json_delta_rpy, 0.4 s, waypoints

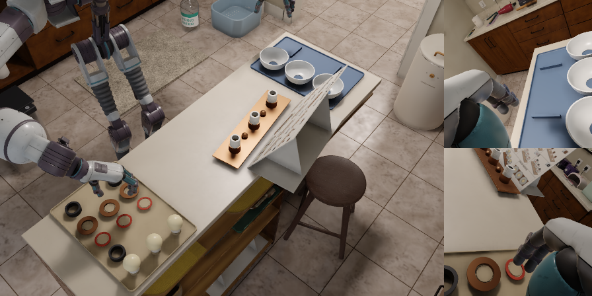R 730 -366 96, 0 1 -100, 47 88 1, 76, tips 21 10 153, 33 106 155, 9 106 154. L 382 612 194, 1 0 -100, -70 -71 0, 119, tips 22 14 152, 34 -130 153, 9 -130 155. Camera 1557 -551 1267, -50 38 -78, 60 80 0

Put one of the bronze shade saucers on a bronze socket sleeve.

{"right": {"position": {"x": -3.8, "y": -35.6, "z": -3.7}, "rotation": {"roll": -0.5, "pitch": 0.3, "yaw": 0.4}, "thumb": {"thumb_x": 0.1, "thumb_y": -0.4, "thumb_z": 0.0}, "index": {"index_x": 0.0, "index_y": 0.2, "index_z": 0.0}, "middle": {"middle_x": 0.0, "middle_y": 0.2, "middle_z": 0.0}}, "left": {"position": {"x": 0.3, "y": -0.1, "z": 0.1}, "thumb": {"thumb_x": -0.1, "thumb_y": 0.1, "thumb_z": 0.0}, "index": {"index_x": -0.8, "index_y": 0.5, "index_z": -0.1}, "middle": {"middle_x": 0.0, "middle_y": -0.2, "middle_z": 0.0}}}
